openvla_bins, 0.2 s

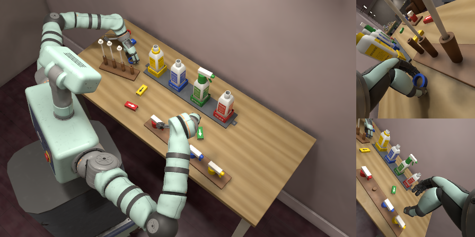R 45 42 1238, -1 52 85, 49 -74 46, 40, tips 12 13 105, 20 65 106, 6 66 105. L -237 -300 1789, -1 52 85, -72 -60 36, 36, tips 13 -15 105, 20 -63 106, 5 -63 106. Base. Camera 1385, 0 -52 -85

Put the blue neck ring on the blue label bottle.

128 128 128 128 128 128 128 128 128 128 128 128 128 128 128 128 128 128 127 128 128 128 67 128 125 127 128 129 127 128 128 127 128 128 128
